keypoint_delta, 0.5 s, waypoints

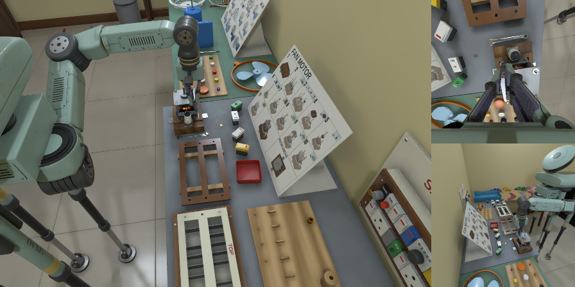R -99 639 778, 0 100 0, -100 0 2, 7. Base. Camera 770, -3 75 66, 100 4 0

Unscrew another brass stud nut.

R506500504482500519517500477 B500500500
